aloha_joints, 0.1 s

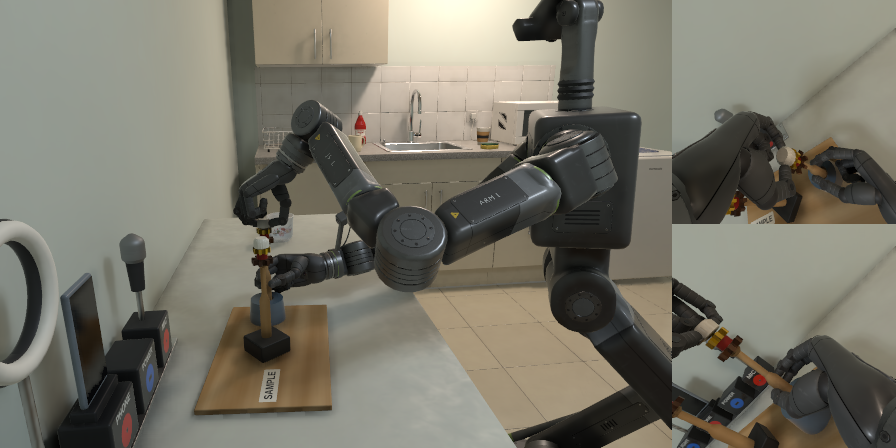R joints 46 -15 -57 56 -36 -12 150, 564 295 88, 16 98 -9, 99 -16 0, 11, tips 16 32 124, 24 58 125, 7 59 125, -10 43 56, -22 42 51. L joints 68 43 -41 100 40 -102 51, 563 302 199, 1 0 -100, -93 -36 -1, 10, tips 15 -29 107, 20 -64 108, 6 -45 70, -10 -41 62, -22 -41 56. Torso joints 269. Base. Camera 146 1078 453, 32 -91 -27, -95 -33 -1
[1.187, 0.759, -0.710, 1.740, 0.700, -1.779, 0.896, 0.10, 0.015, -0.029, 0.107, 0.020, -0.064, 0.108, 0.006, -0.045, 0.070, -0.010, -0.041, 0.062, -0.022, -0.041, 0.056, 0.796, -0.254, -1.002, 0.972, -0.622, -0.212, 2.626, 0.12, 0.016, 0.032, 0.124, 0.024, 0.058, 0.125, 0.007, 0.059, 0.125, -0.010, 0.043, 0.056, -0.022, 0.042, 0.051, 0.269, 0.000, 0.000, 0.000]

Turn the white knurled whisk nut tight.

[1.187, 0.758, -0.710, 1.739, 0.699, -1.778, 0.895, 0.00, 0.011, -0.038, 0.105, 0.024, -0.056, 0.105, 0.006, -0.045, 0.069, -0.010, -0.041, 0.062, -0.022, -0.041, 0.055, 0.796, -0.253, -1.003, 0.972, -0.621, -0.212, 2.626, 0.00, 0.017, 0.053, 0.116, 0.022, 0.047, 0.121, 0.006, 0.048, 0.120, -0.010, 0.043, 0.056, -0.022, 0.042, 0.051, 0.269, 0.000, 0.000, 0.000]
